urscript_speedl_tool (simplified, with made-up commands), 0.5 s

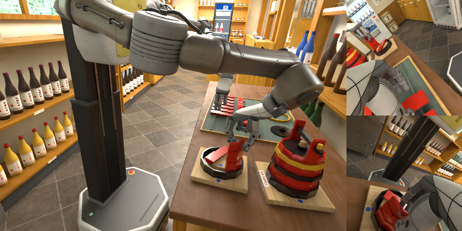R 215 336 518, 1 100 -2, -69 2 72, 21, tips 15 32 134, 26 69 135, 6 69 136, -11 44 70. L 254 404 989, -1 100 0, 29 0 96, 37, tips 14 -24 134, 26 -77 135, 7 -78 135, -11 -43 72. Base. Camera 1267, 2 43 90, 100 -4 0

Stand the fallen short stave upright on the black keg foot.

right: speedl(in_tool([-0.001, 0.000, -0.011, 0.00, 0.00, 0.00]), a=5)
right: rq_move(202)
right: set_thumb([0.000, 0.000, 0.000])
right: set_index([0.000, 0.000, 0.000])
right: set_middle([0.000, 0.000, 0.000])
right: set_ring([0.000, 0.000, 0.000])
left: speedl(in_tool([-0.008, -0.092, -0.013, 0.02, 0.04, -0.23]), a=5)
left: rq_move(160)
left: set_thumb([-0.001, 0.002, 0.000])
left: set_index([0.000, 0.000, 0.000])
left: set_middle([0.000, -0.002, 0.000])
left: set_ring([0.000, 0.000, 0.000])
set_base([0.000, 0.000, 0.000])
